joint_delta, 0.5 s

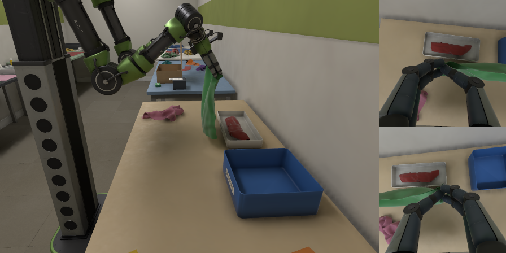R joints -4 12 118 39 -96 99, 596 -125 337, 50 0 -86, 0 -100 0, 0, tips 0 -7 145, 12 4 147, -12 6 146. L joints -6 12 118 37 -95 100, 596 111 336, 50 0 -87, 0 -100 0, 0, tips 0 4 141, 12 -5 143, -12 -6 144. Torso joints 733. Base. Camera 442 -1074 524, 5 91 -40, 100 -5 0

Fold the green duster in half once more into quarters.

R499489478498507495500t500528483i500479488m500478488 L502487478504511493500t500484491i500514493m500515493 B500500500
